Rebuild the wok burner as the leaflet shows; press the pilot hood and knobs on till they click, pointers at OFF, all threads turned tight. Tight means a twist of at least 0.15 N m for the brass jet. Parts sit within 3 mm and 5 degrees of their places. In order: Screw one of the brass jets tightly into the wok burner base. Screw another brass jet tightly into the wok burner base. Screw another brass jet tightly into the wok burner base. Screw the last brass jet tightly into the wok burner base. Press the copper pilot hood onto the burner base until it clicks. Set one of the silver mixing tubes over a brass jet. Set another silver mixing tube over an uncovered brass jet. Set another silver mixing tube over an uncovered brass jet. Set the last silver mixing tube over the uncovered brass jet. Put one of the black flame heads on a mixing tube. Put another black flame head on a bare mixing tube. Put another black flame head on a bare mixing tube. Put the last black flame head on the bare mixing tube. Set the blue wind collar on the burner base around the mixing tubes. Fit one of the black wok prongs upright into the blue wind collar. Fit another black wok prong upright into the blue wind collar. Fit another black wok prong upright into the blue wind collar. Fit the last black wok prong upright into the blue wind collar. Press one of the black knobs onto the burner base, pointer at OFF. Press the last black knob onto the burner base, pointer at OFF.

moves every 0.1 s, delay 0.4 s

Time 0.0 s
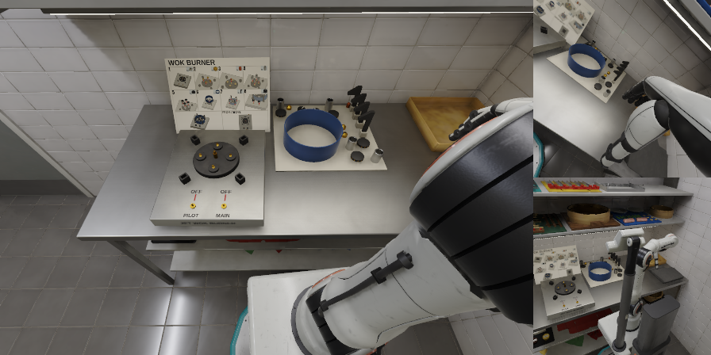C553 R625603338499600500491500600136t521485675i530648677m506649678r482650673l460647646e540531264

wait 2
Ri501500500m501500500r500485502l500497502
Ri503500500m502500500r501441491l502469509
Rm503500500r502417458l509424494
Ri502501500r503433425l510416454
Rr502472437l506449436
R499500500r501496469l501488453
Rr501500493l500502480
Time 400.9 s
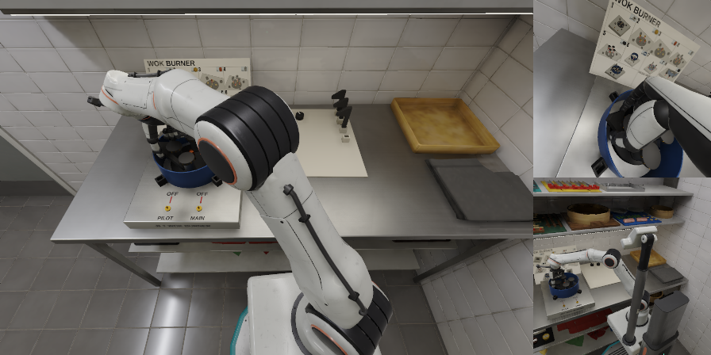C553 R415646390487598487524516596031t522530676i522602678m509562597r486558586l470557578e496550299

R499497498496497504500t501518497m500501497r499502498l500501498
R499497498496497504500
R498496498496497504500
R498495497496497503500
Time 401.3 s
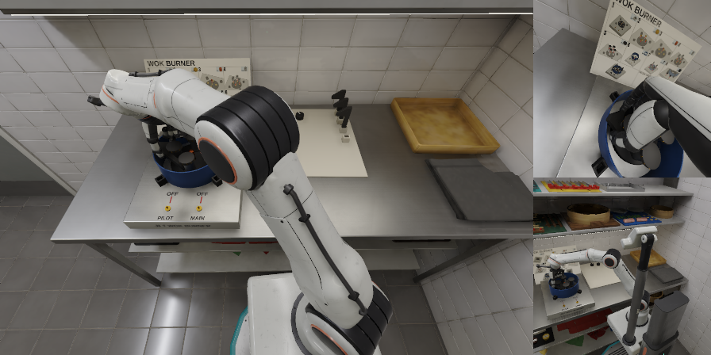C553 R415646390486598486522517596031t521530676i522602678m509562591r486559581l469559574e496551299

R499493497
R499492496499499501500
R499490496499499501500
R499491496
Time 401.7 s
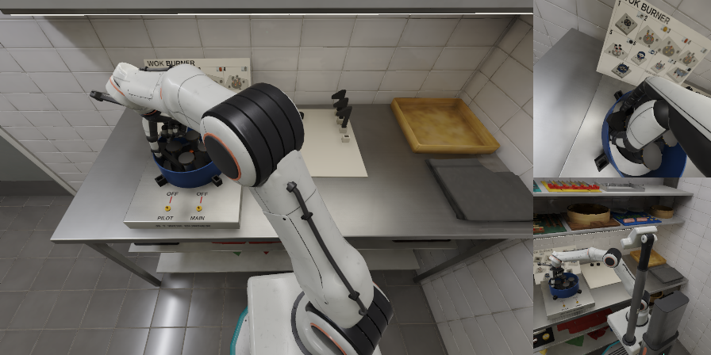C553 R413645389481596479517524596031t521530677i522602678m509563589r486560580l469559572e498550300

R499491496
R499492495501500500500t504518496m500501500r500501499
R500490495505500499500
R502490496509501498500
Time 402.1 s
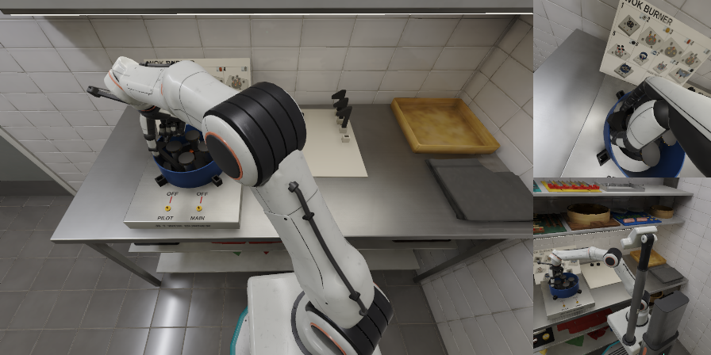C553 R413642388481595477514526595031t520530677i522602678m509563589r486560580l469559572e498550300

R503490496509501498500
R503493497507501499500
R502496498505501499500
hold
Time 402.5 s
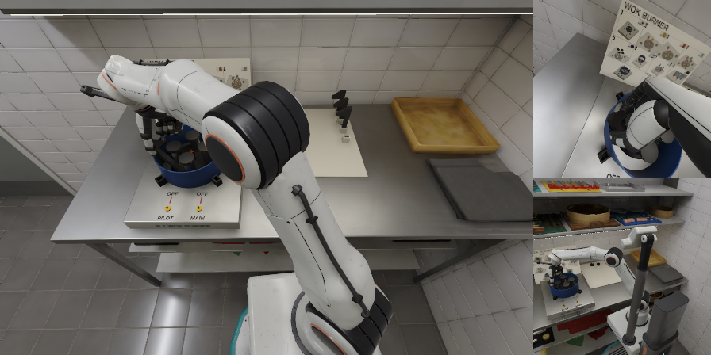C553 R412639386481597482515521597032t522530676i522602678m509564589r486561579l469559572e499548298

R501498499
hold
hold
hold
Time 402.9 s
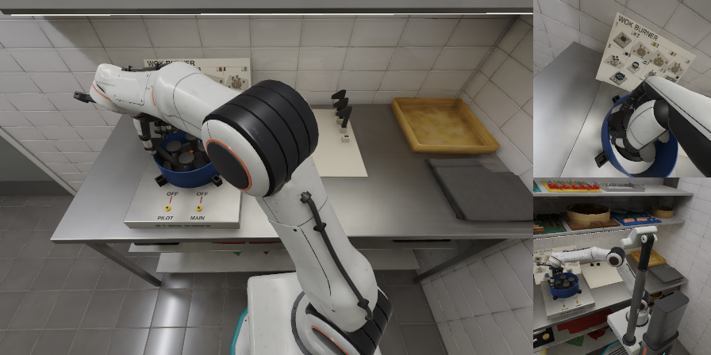C553 R413637386483598491517511598032t522530676i522602678m509564589r486561579l469559572e500546294

R502493498501501502500
R503488496502501505500
R504484495503502506500
R504483495504502506500
R504482494505504507500
R506481493506506509500
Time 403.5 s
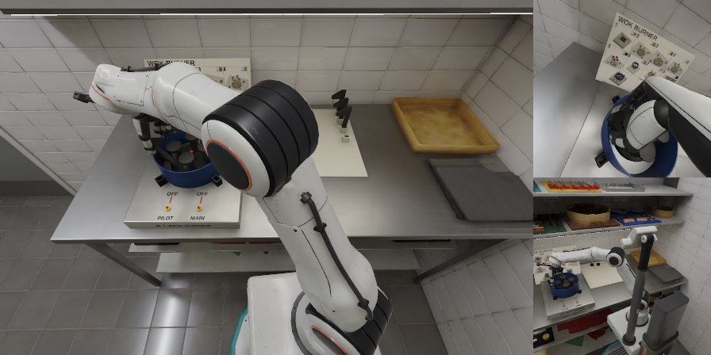C553 R413637386482598492517511598032t522530676i522602678m509564589r486561579l469559572e501545293

R508479492508509510500
R510476492509512511500
R509476492510514512500
R508479492510514511500
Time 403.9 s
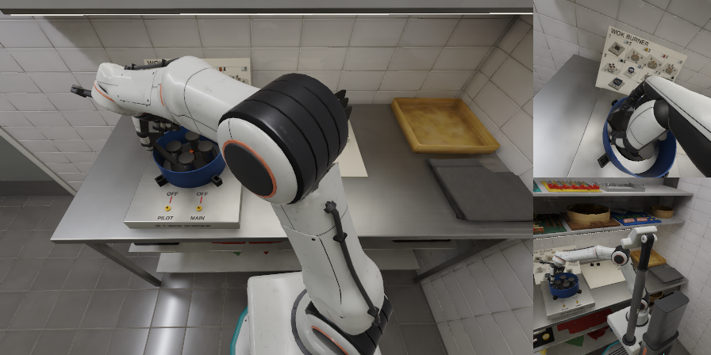C553 R413630385472596499520507598032t522530676i522602678m509564589r486561579l469559572e507541288

R505484492509516510500
R502489493509518509500
R499493493508519508500
R497495494508519507500
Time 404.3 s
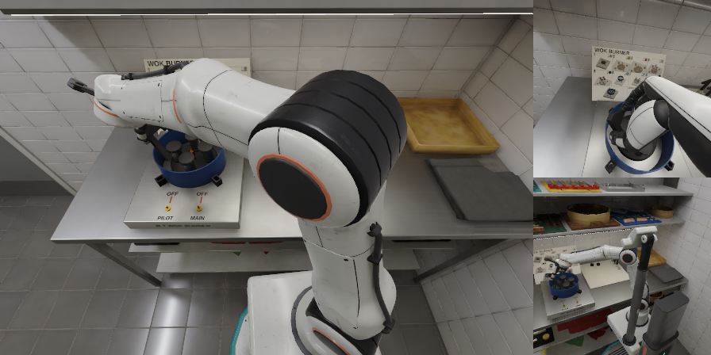C553 R416621383458589518536498593032t522530676i522602678m509564589r486561579l469559572e515536280

R495496494508519506500
R495497494508520506500
R495497495508520506500
R494498496509520505500
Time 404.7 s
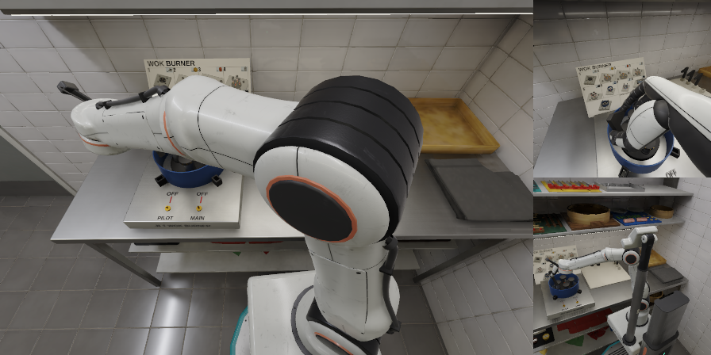C553 R417615381453578541559493581032t521530676i522602678m509564589r486561579l469559572e514535276

R491500498508520504500
R488501500507520503500
R486503503505519502500
R485505505503517501500
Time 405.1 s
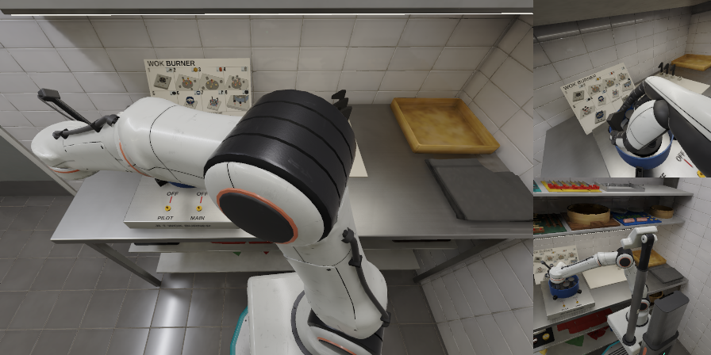C553 R415613380461568563580491559032t521530676i522602678m509564589r486561579l469559572e504539278

R486507506502514501500
R489510506502511501500
R495516504502507501500
R500520501
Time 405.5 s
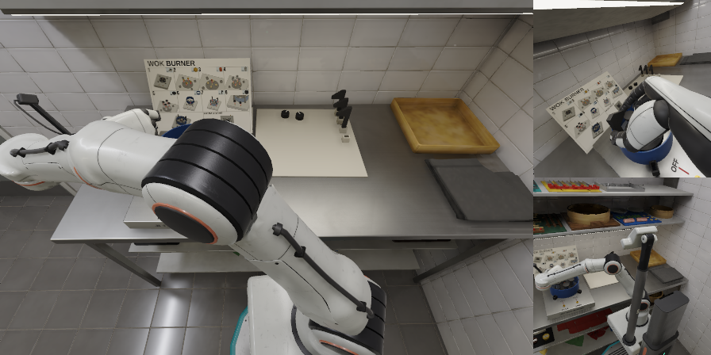C553 R411612381479559578594490533032t521530676i522602678m509564589r486561579l469559572e486550282

R503521500
R503520499
R503521499
R503521499
